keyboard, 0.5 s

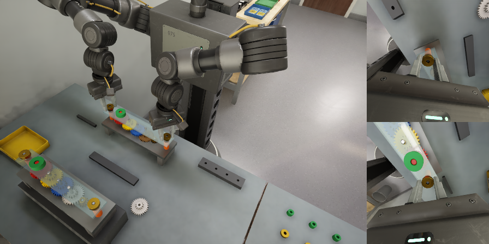R -247 640 667, 0 100 0, -75 0 -67, 29. L -16 640 527, 1 100 0, -92 0 -39, 29. Base. Camera 774, 5 73 68, 100 -7 0

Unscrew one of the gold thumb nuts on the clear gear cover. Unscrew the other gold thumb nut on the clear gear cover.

R> q62 x28 L> q62 x29
